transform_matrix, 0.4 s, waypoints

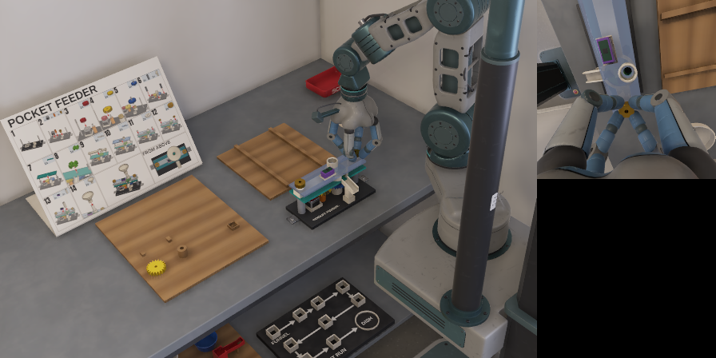R 437 -27 103, 0 -1 -100, 54 -84 1, 18, tips 0 -18 156, 18 0 156, 0 18 156, -18 0 156. Base. Camera -590 934 1148, 65 -44 -62, -61 -79 -8
matrix: 0.840 0.542 -0.001 0.437 0.542 -0.840 -0.007 -0.027 -0.005 0.006 -1.000 0.103; gripper: 0.018; thumb: 0.000 -0.018 0.156; index: 0.018 0.000 0.156; middle: 0.000 0.018 0.156; ring: -0.018 0.000 0.156
base: 0.000 0.000 0.000

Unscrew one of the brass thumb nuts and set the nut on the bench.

matrix: 0.115 0.993 0.001 0.437 0.993 -0.115 -0.004 -0.027 -0.004 0.002 -1.000 0.103; gripper: 0.003; thumb: 0.000 0.001 0.145; index: -0.011 0.000 0.138; middle: 0.000 -0.010 0.138; ring: 0.011 0.000 0.137
